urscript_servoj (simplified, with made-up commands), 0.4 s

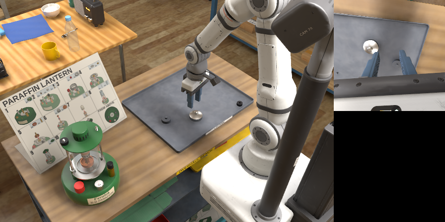R joints -2 10 137 1 34 -12, 396 15 164, -1 1 -100, -23 97 1, 39. Torso joints 559. Base. Camera -321 721 1074, 56 -45 -69, -63 -78 0
servoj([-0.0370, 0.1710, 2.3940, 0.0162, 0.5886, -0.2053])
rq_move(164)
set_torso([0.559])
set_base([0.000, 0.000, 0.0000])

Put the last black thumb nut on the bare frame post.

servoj([0.2371, 0.2646, 2.4166, 0.0035, 0.4650, -0.4747])
set_base([0.000, 0.000, 0.0001])
